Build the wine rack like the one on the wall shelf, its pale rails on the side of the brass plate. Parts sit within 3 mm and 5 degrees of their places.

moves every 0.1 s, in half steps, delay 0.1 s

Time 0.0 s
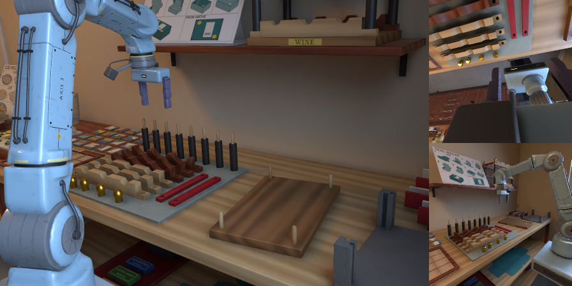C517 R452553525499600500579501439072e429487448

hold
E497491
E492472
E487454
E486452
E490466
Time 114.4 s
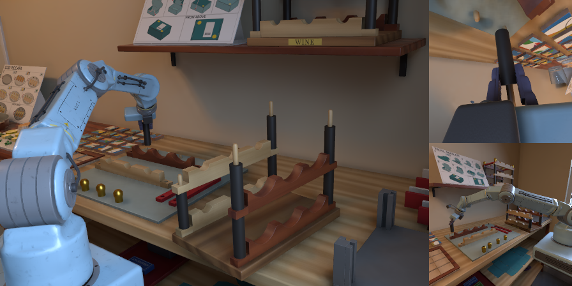C517 R436593616491582556401500484022e417532511

R532464410499488502500
R531462404497488500500
R532464403498488499500
R530466401500490500500
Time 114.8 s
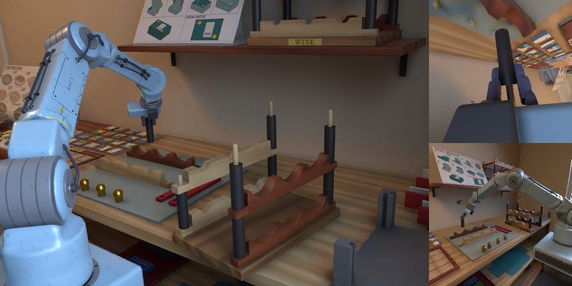C517 R443585596486582555403500476022e418509500

R532466403499490502500
R533466401497488500500
R533468398497488500500
R530468399499488502500
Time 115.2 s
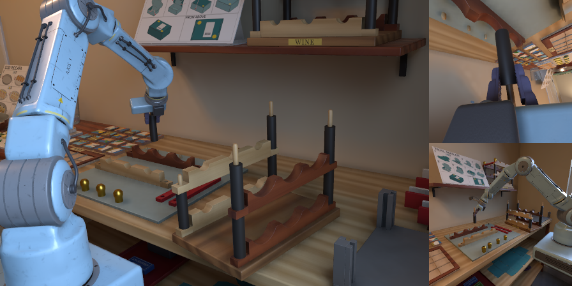C517 R450577574482582554405500468022e424492487

R533468398500488500500
R533470398500488500500
R531472397499490502500
R530472399499490502500
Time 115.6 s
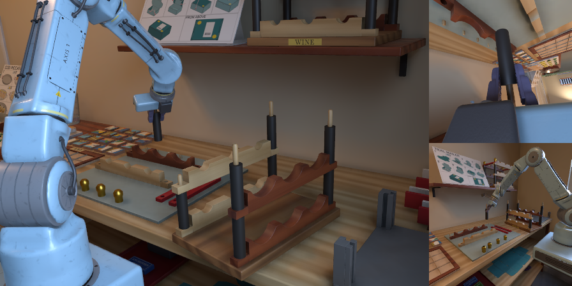C517 R456570552477582552409500459022e431479471

R529474396498488499500
R531476394498488499500
R529476396499490502500
R529478396499490502500
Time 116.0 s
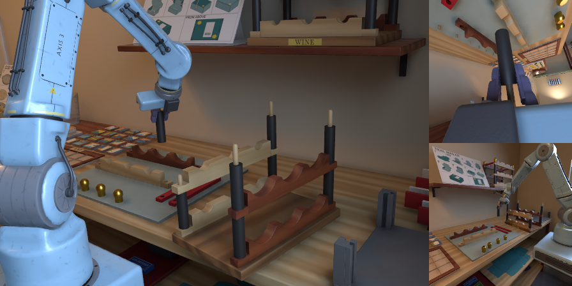C517 R462564529472582550413500451022e434471456

R529480396498488499500
R528480395498488499500
R529482393499490502500
R527486392499490502500
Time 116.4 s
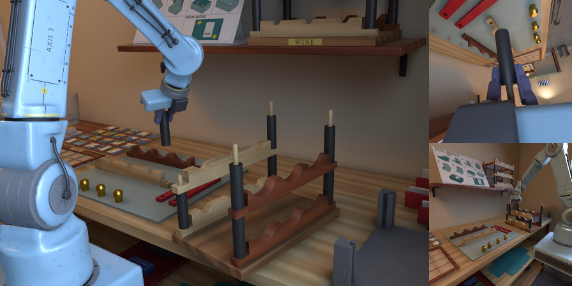C517 R467560507468582547417500444022e435466441

R527490392499488502500
R528494395498488499500
R529500393498490499500
R527506396499490502500
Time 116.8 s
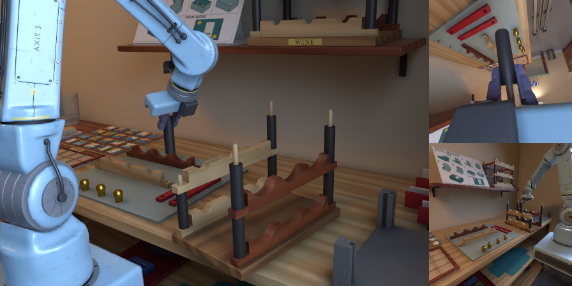C517 R473557483464582544423500437022e435464430

R524510414499492502500
R522512435497494500500
R515510462497496500500
R508506486
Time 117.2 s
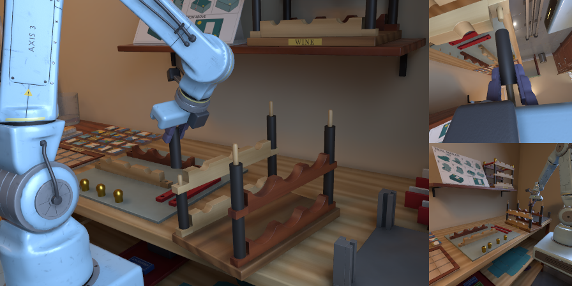C517 R478559464461582542427500432022e438464427

hold
hold
R503506500501500498500
R504512501502500497500
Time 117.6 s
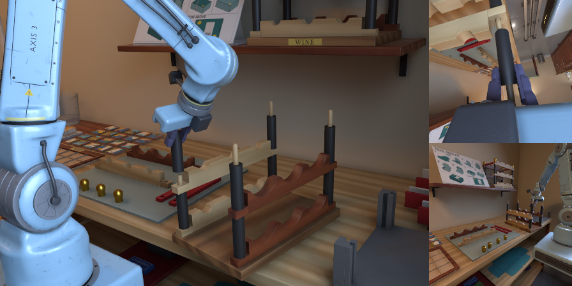C517 R478560463460582541427499431022e439464428

R502516501
R500516500
R500518500
R500522500
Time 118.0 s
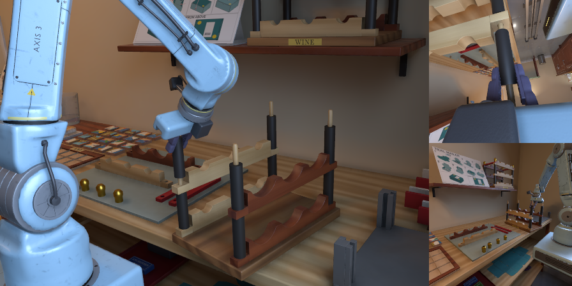C517 R479564463461582542427501431022e440465429

R500522500
R500518500
R500510500
hold
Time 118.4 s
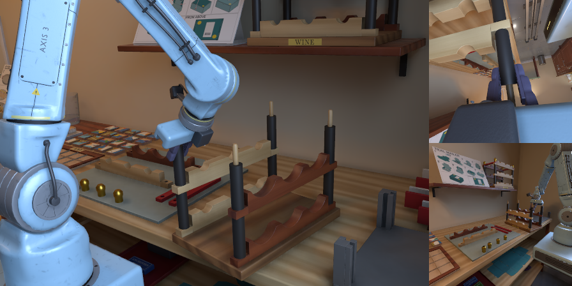C517 R479568463461582542427501431022e443466432

hold
hold
R500502500500500500513
hold
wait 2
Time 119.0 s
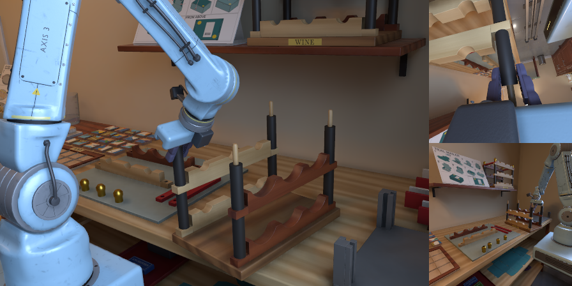C517 R479568463461582542427501431029e444466433

hold
hold
R502492501
R505480503498500499500
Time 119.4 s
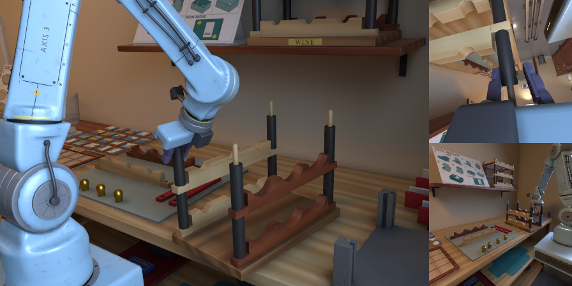C517 R479568463461582542427501431035e444466433

R497474518495500497500
R482470543495498494500
R468476570491496491500
R463490587490496490500
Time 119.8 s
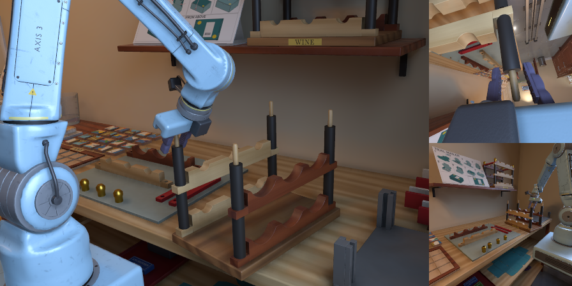C517 R477563467463584539428500431035e439464430

R464506597491496489496
R465518595491496489500
R466528593490496490500e492512563
R466538593490496490500
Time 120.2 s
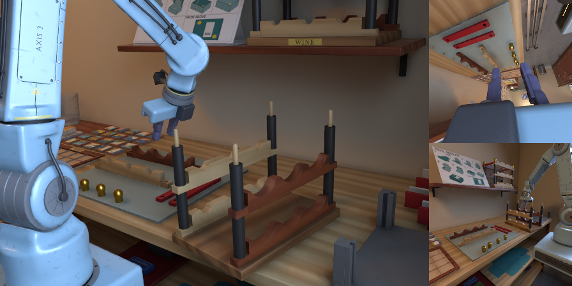C517 R469563487469590531430501428031e435465434

R463542591489496487500
R462544588491496489500
R462546586491496489500
R460548587491496489500
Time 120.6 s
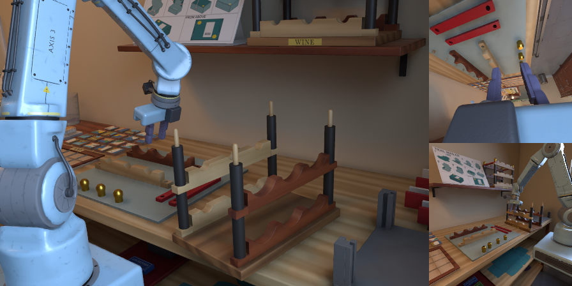C517 R461572507476594523432500426031e432469451

R457548585491496489500
R457550582491496489500
R457550582491496489500
R455548581491496489500
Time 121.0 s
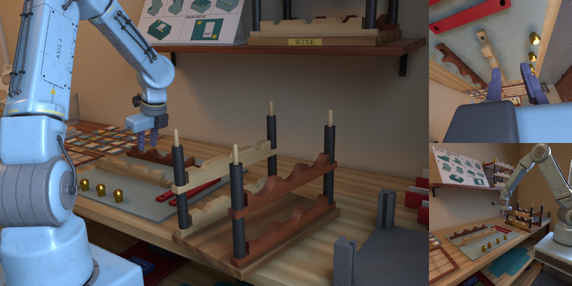C517 R451583526483598515435500424031e426477469

R453546580491496489500
R452548581489496487500
R453548577491496489500
R454546575491496489500
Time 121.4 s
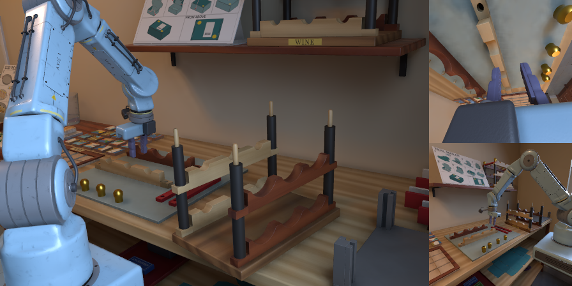C517 R441594544492599506437500422031e416490485

R458540566493498490500
R468530549496498492500
R482516529
R492506511
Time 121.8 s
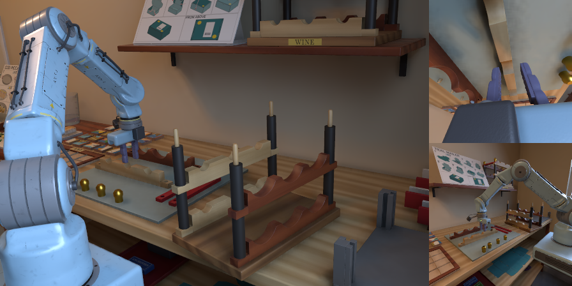C517 R432602558499600500439500421031e407504496

R499500502500500500500
hold
hold
R502516501
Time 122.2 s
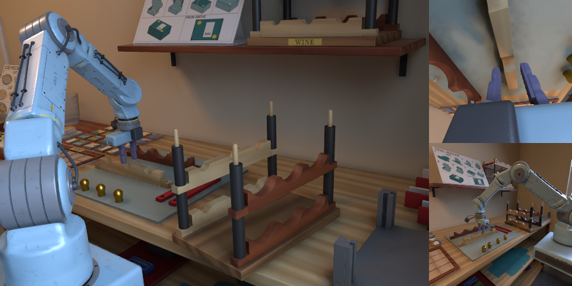C517 R431603560500600500439500421031e406506497

R500530500
R498540499
R498542496
R500536497
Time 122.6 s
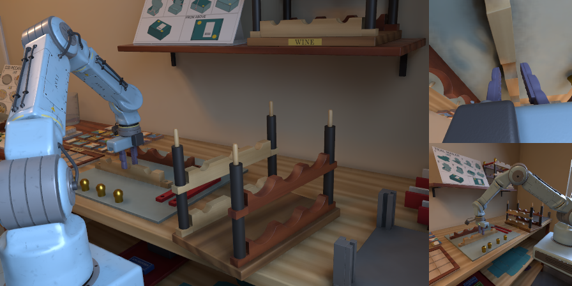C517 R431609560500600500439500421031e406509499

R500528497
R498516499498500499500
hold
hold
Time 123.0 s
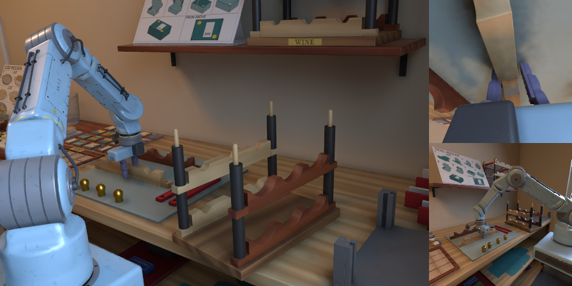C517 R430615559500600499439499421031e406512501

R501498498500500500469
hold
R500500500
hold
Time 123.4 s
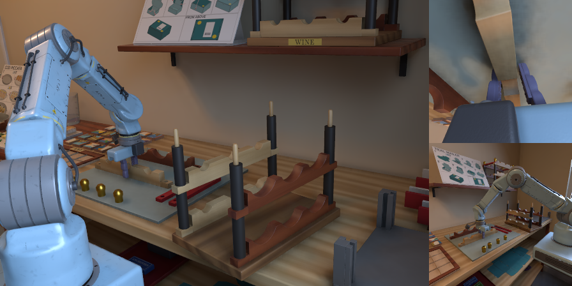C517 R430615559500600499439499421023e406512501

hold
hold
R500498500
R500480500
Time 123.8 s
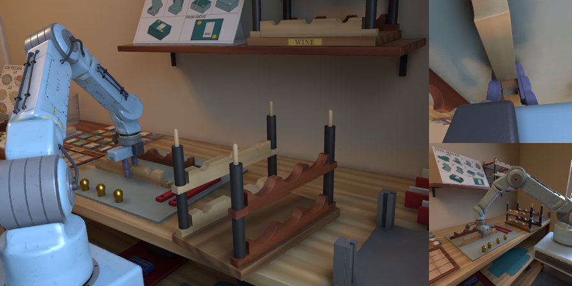C517 R430615559500600499439499421021e406512501

R502458501500498500500
R506448495500496500500
R515448486500490500500
R534446470500480500500
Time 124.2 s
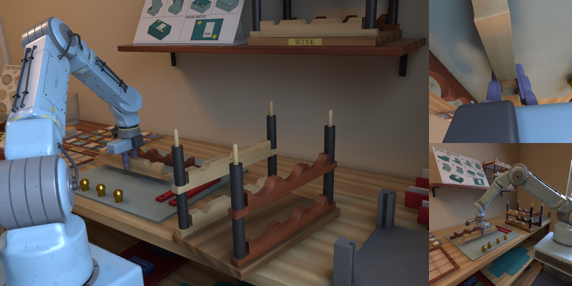C517 R431608559500600499440500420021e406508498

R552444454500472500500
R560442447500470500500
R564442445500468500500
R565442443500466500500
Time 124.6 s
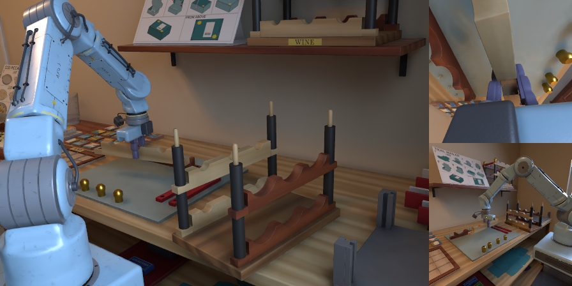C517 R441595550500600500457500410021e414495490

R563442442499466502500
R563440442497466500500
R563442442498466499500
R560442442500466500500
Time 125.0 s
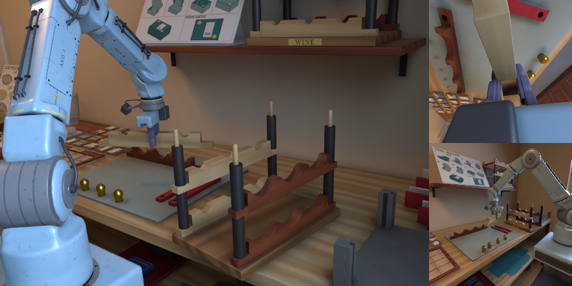C517 R455582537500600500483500402021e424484478

R562440441500466500500
R562442441498466499500
R562444441498466499500
R560442439500468500500
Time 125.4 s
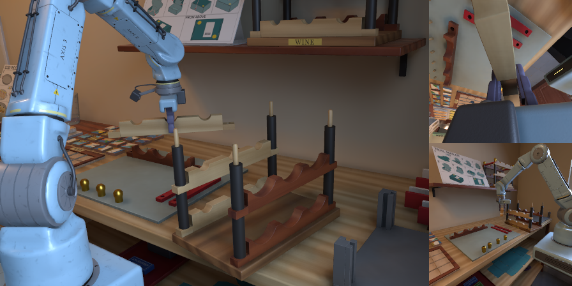C517 R469570524500600500510500400021e431476465

R558442438500468500500
R559442437498466499500
R561444435497464500500
R559448434499466502500
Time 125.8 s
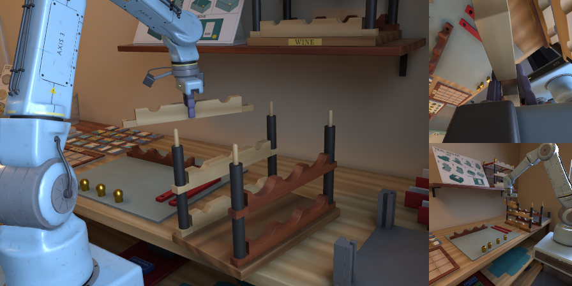C517 R483557510500600500535500406021e436470453

R558454431500466500500
R558470431500468500500
R557484433500470500500
R549500449498476499500
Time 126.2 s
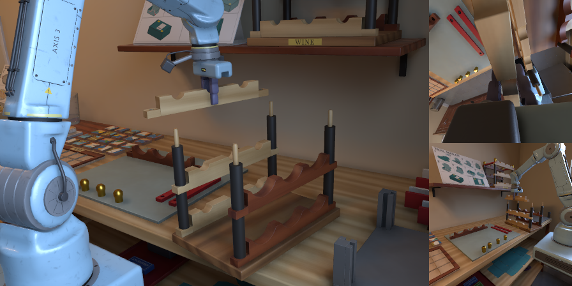C517 R496547495499600500558500418021e439468444

R532510469498484499500
R518510485500490500500
hold
hold
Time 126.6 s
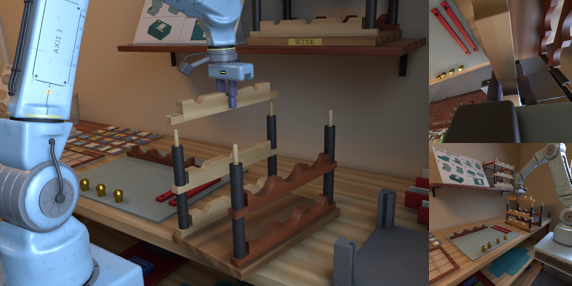C517 R504549487499600500569500427021e442468442

hold
R499506502500502497500
R496512502
R496514502
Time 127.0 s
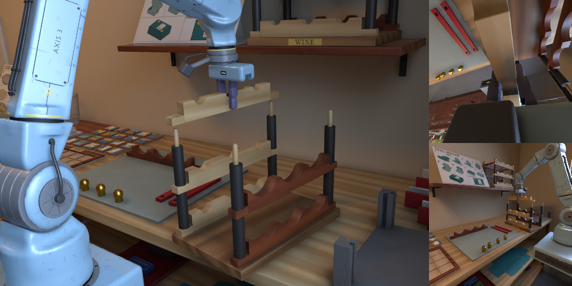C517 R503549487500600500568500427021e442468442

R500516500
R500520500
R500524500
R500526500
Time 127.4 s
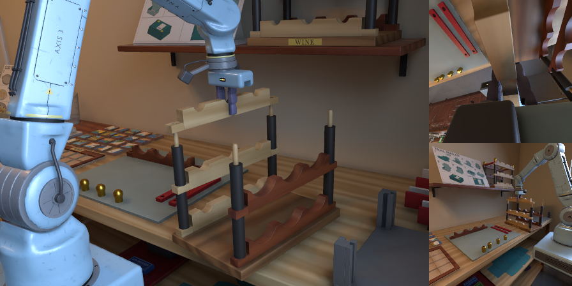C517 R503553488501600500568499427021e443468443

R500526500
R500526500
R500522500
R500512500
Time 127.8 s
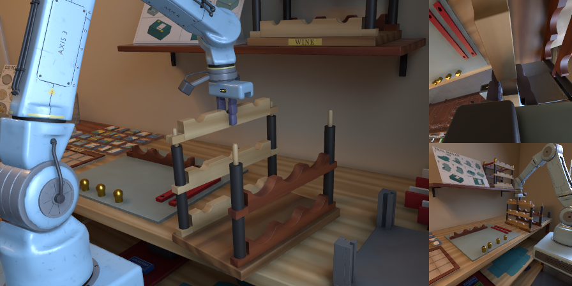C517 R503559488501600500568499427021e444469445

hold
hold
R500502500500500500510
R500502500500500500509
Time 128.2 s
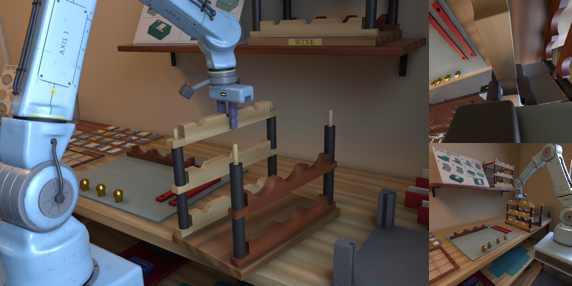C517 R503560488501600500568499427021e445469446

hold
hold
R499490502
R498472503500504500500
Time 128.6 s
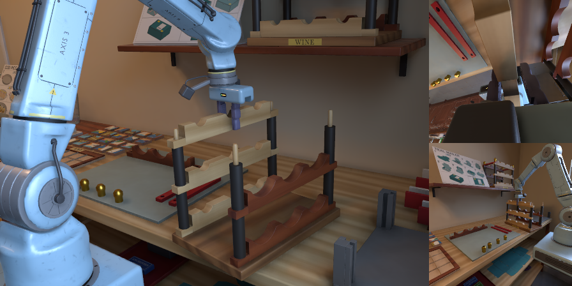C517 R503561488501600500568499427031e445470446

R497458505500510500500
R497450508500514500500
R498452513500514500500
R496466517500512500500
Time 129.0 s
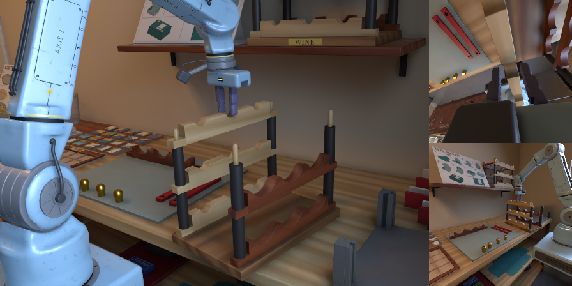C517 R503551489501600500562499422031e443468444

R491478523500510500500
R488488531500510500500
R482498543500514500500
R473510559500520500500
